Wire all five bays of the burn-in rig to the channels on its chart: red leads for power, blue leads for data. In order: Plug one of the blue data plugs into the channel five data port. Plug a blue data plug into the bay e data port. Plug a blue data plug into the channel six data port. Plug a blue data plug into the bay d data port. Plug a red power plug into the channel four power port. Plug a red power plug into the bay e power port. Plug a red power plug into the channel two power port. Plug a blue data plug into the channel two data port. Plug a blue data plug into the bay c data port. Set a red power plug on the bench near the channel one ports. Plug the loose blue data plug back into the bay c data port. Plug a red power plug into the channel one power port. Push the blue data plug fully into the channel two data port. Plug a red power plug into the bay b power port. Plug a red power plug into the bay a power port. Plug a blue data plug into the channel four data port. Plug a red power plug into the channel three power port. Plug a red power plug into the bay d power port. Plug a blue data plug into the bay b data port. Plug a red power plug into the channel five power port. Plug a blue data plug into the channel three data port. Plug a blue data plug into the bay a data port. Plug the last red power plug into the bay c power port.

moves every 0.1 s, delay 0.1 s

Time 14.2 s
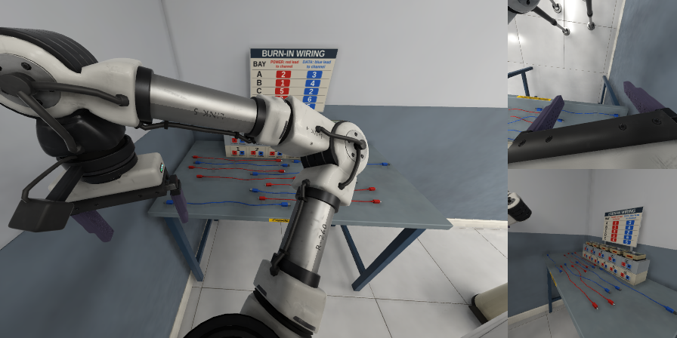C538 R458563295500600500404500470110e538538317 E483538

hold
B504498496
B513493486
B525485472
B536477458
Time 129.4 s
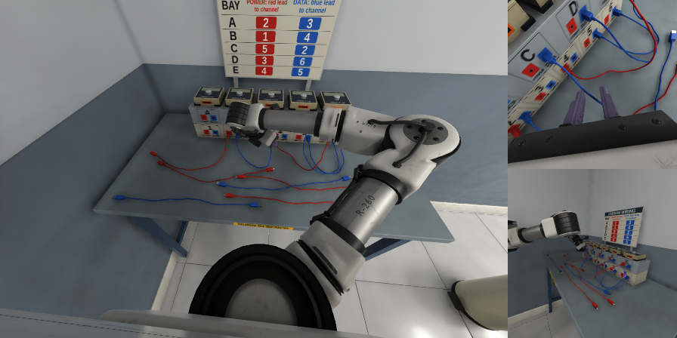C550 R522608376549577542565500424028e570548307 E505550

R498523478499519500500e487509517
R498524484500519500500e484502517
R498524490500518500500e484501516
R499523493499515500500e486504514
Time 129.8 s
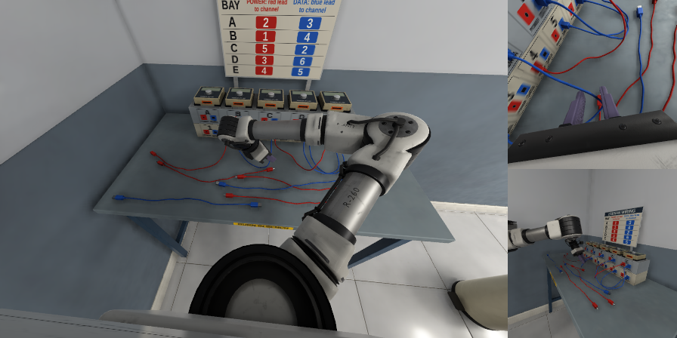C550 R521618366558577527542500409028e565550313 E505550

R500519496499511500500e490503510
R500514497500506500500e494503506
R500508499500503500500
R500505500
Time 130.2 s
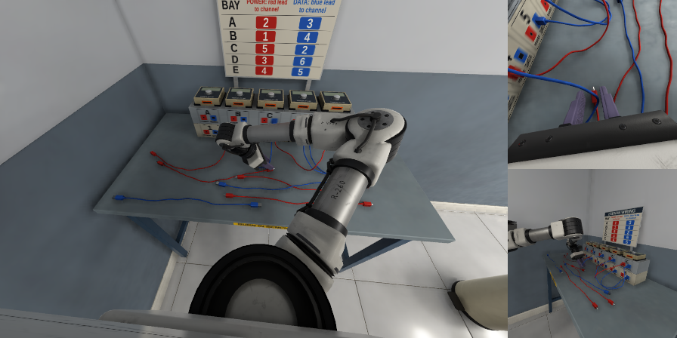C550 R521626364563576516526499404028e561551318 E505550

R500502500
hold
hold
hold
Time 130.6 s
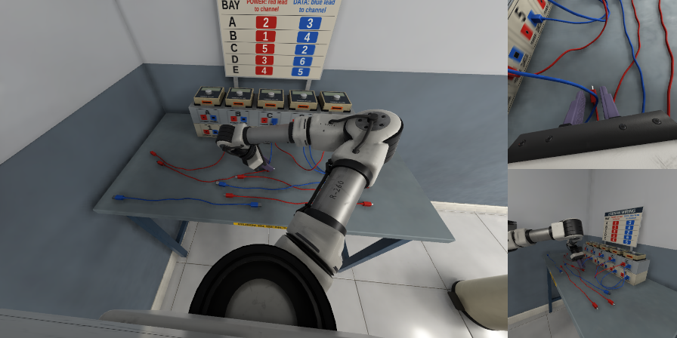C550 R521627364563576516525499403028e560552318 E505550

R499505500500501500500
R499510500
R499513500500501500500
R500511500
R500508500
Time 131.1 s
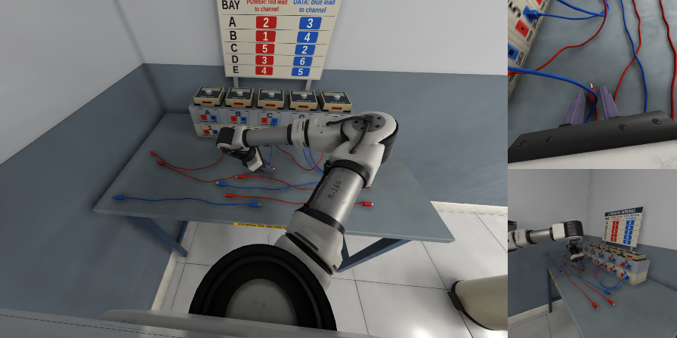C550 R520630364563576515524499403028e560554319 E505550

R500505500
hold
R500502500
R500502500500500501472
hold
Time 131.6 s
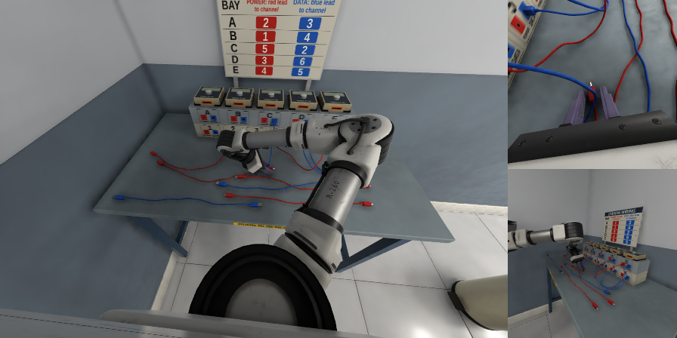C550 R520632364563576515524499403028e560556320 E505550

hold
hold
hold
hold
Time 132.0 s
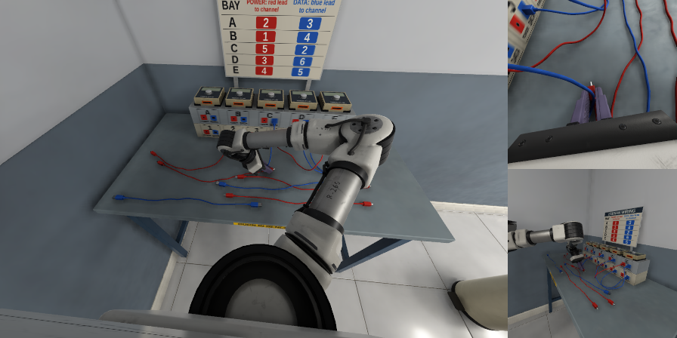C550 R520632364562577515524499403012e560556320 E505550

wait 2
R498492502500499500500
R495482503500497500500
R486473507500492500500
R477471512500488500500
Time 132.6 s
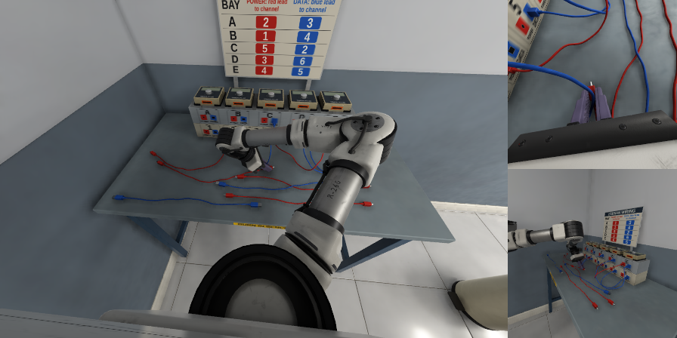C550 R519629364562577516526499403012e560553319 E505550

R468474517500485500500
R464480520500484500500
R462485522500483500500
R462489521500482500500
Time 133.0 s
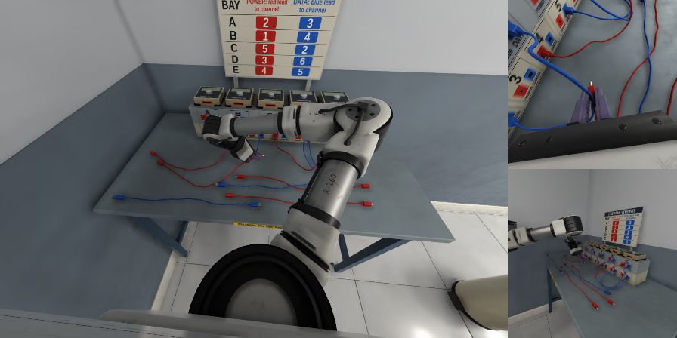C550 R507618371558577528544499410012e553548322 E505550

R462491521501482500500
R462493521501482500500
R462495522500482500500
R462497521500482501500
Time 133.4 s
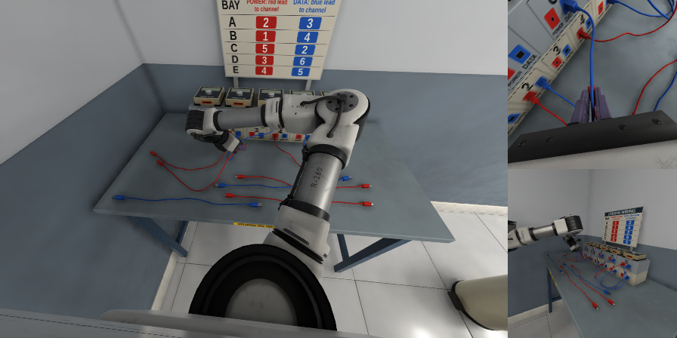C550 R491615380549577542566499425012e545546327 E505550

R462499521500482501500
R462500521500482500500
R461501521500482500500
R461503521500482501500
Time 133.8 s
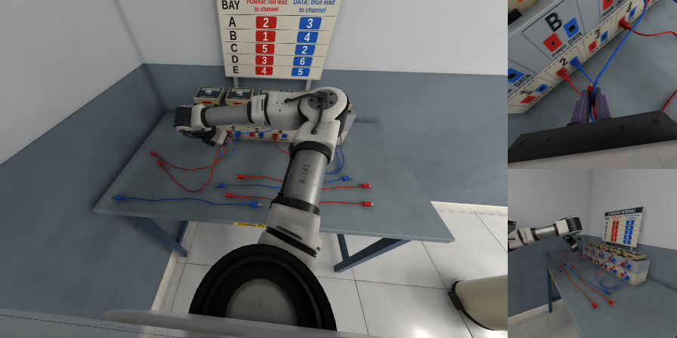C550 R476614389537577552583499444012e537548331 E505550

R461505521500482501500
R462507521500481500500
R461511521501481500500
R462515521501482501500
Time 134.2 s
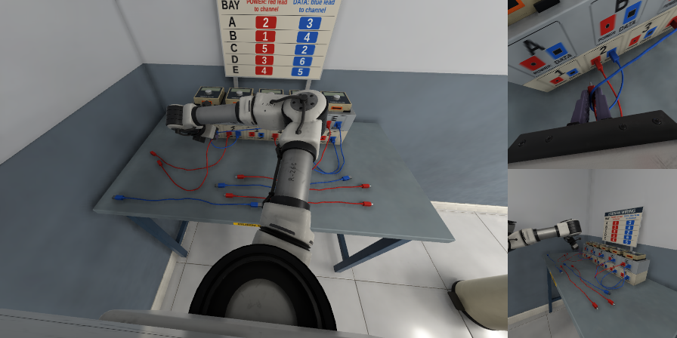C550 R460616398522577559594499467012e530551334 E505550

R465518519500484502500
R465518515500485502500
R468516508500488502500
R471512503499490503500
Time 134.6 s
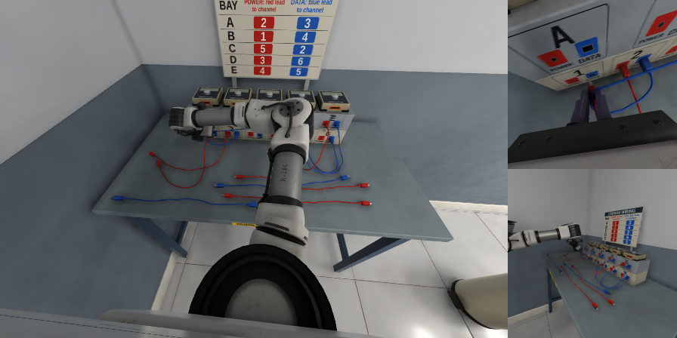C550 R452622408513577563598497483013e525557337 E505550

R476508500
hold
R476504496
hold
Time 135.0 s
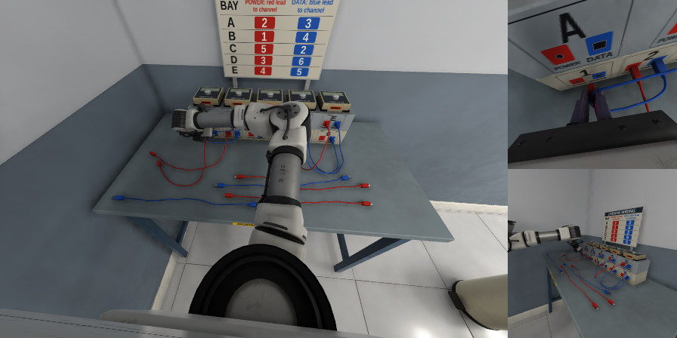C550 R451624410510577563599498486013e524558338 E505550

hold
hold
hold
hold
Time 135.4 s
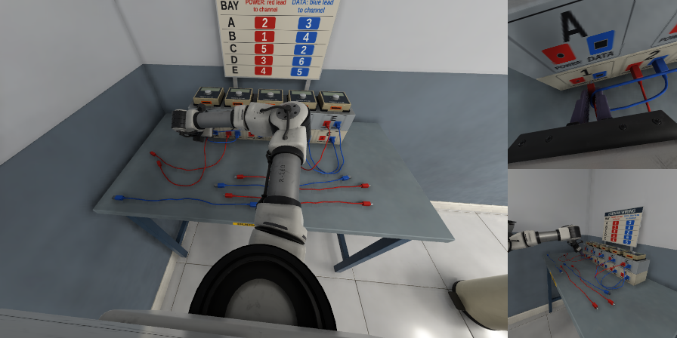C550 R451625410510577563599498487013e524559338 E505550

hold
hold
hold
hold
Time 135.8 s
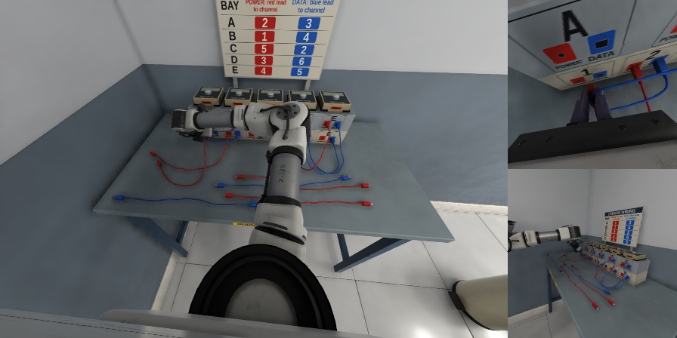C550 R451625410510577563599498487013e524559338 E505550

hold
hold
hold
hold
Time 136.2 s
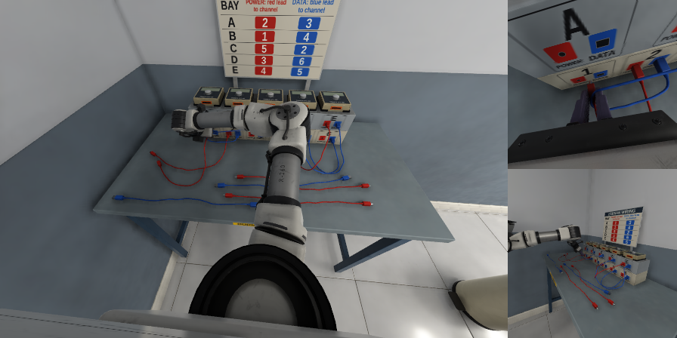C550 R450625410510577563599498487013e524559338 E505550

hold
hold
hold
hold
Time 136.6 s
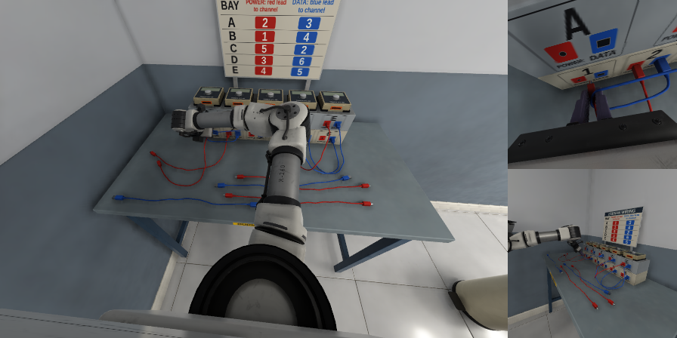C550 R450625410510577563599498487013e524559338 E505550

hold
hold
hold
hold
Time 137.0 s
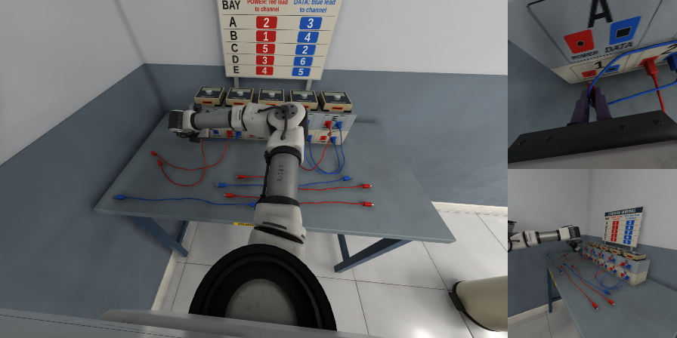C550 R446625409506577563600499492012e523559338 E505550

hold
hold
hold
hold
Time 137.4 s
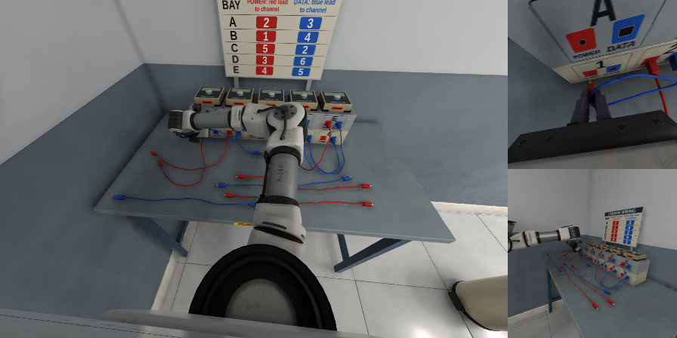C550 R446625409505577563600500492012e523559338 E505550

hold
hold
hold
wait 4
R500500493500504500500
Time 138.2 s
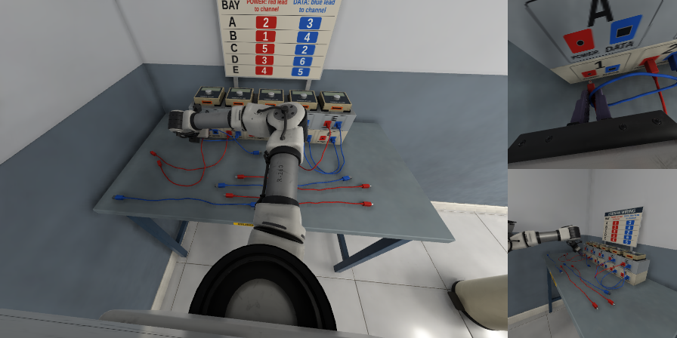C550 R446625409506578563600500492012e523559338 E505550

R499500485500508500500
R499500479500511500500
R499500478500515500500
R499500479500518500500
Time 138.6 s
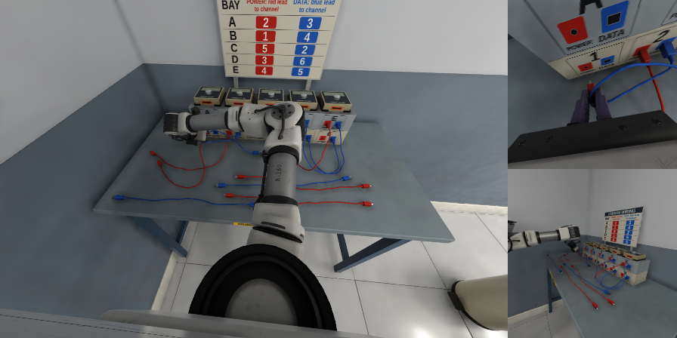C550 R446625404512577562598500482012e522559338 E505550

R498500481500519500500
R499500484500519500500
R498500486500520500500
R498500488500520500500
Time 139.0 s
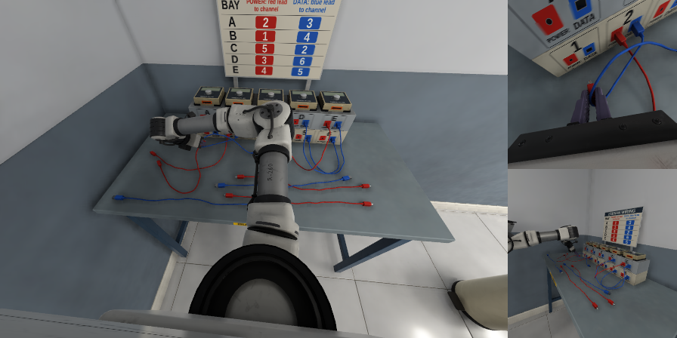C550 R446625396528577557590499457012e515559339 E505550

R498501489499520500500
R499501491499520501500
R499500492500519501500e479503501
R499500493500519500500e477495499
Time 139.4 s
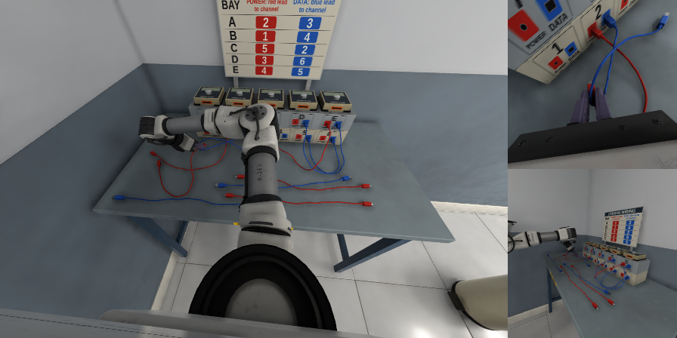C550 R447626392543577547575499434012e506562340 E505550

R499500494500520500500e474488497
R498500494500520501500e475487496
R498500494499520501500e476491496
R498501494499520501500e478495496
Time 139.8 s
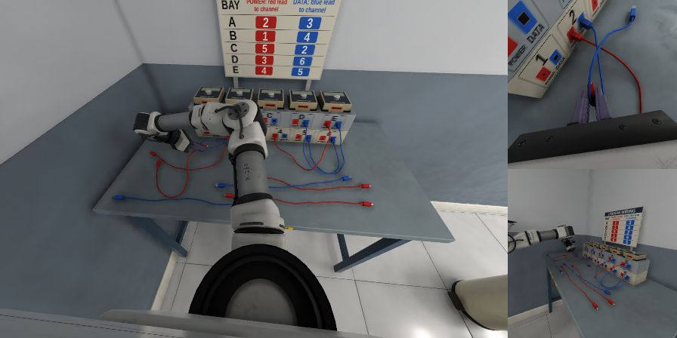C550 R448626390555576534554499416012e497558339 E505550

R497502494499520501500e480502497
R496502494500520502500e480501497
R496503493499520502500e480502497
R496504493499520502500
